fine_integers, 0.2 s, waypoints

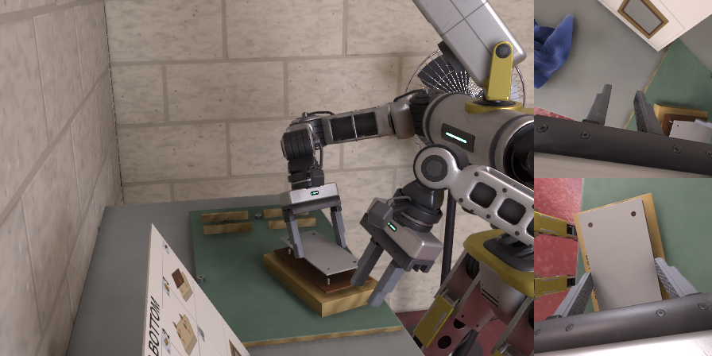R 374 -33 88, -10 40 -91, 97 23 0, 88. L 404 281 165, 39 -17 -90, 23 -93 28, 33. Base. Camera 718 1004 585, -21 -93 -31, -97 23 -2
37384,-3341,8790,-17236,-21835,-3694,8761,40422,28114,16497,28264,4143,5478,3330,0,0,0

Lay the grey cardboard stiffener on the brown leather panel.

37315,-3268,7890,-17195,-21875,-3740,8481,40404,28066,16517,28264,4141,5480,3330,-1,-2,1
